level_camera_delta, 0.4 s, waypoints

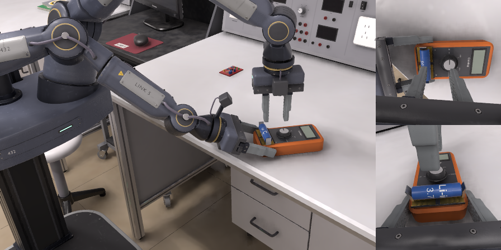R 151 590 858, 92 39 8, 9 0 -100, 82. L 174 517 861, 0 100 1, 100 0 -2, 36. Camera 609, -4 52 85, 100 7 0

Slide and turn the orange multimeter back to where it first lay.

R499499500500500500528 L513504501500566501569
